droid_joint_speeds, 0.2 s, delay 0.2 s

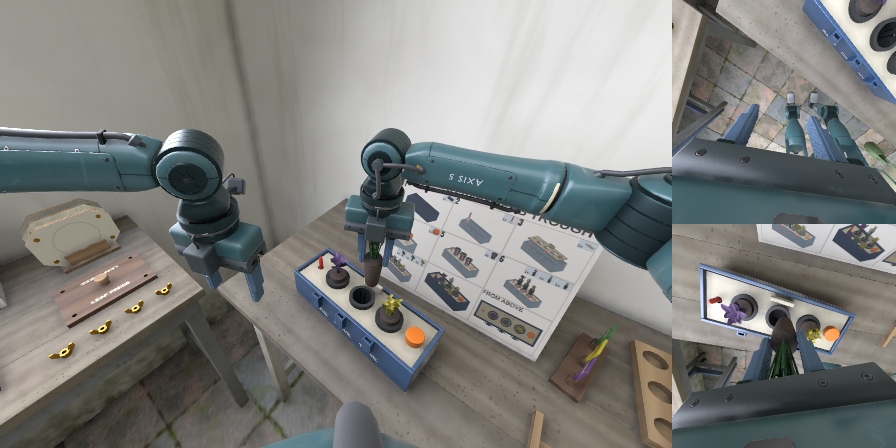R joints 90 20 -88 87 -90 92 79, 481 -44 213, 0 0 -100, -20 -98 0, 35. L joints 114 49 -109 123 102 -82 57, 372 181 243, 1 2 -100, -24 -97 -2, 67. Torso joints 486. Base. Head 4 38. Camera 116 6 576, 79 5 -62, 6 -100 0

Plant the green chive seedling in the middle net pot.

[-0.06, -0.03, -0.04, -0.03, -0.06, -0.07, 0.00, 0.69, 0.00, 0.01, 0.00, 0.00, 0.00, 0.00, -0.01, 0.39, 0.000, 0.000, 0.000, 0.00, 0.00, 0.00]
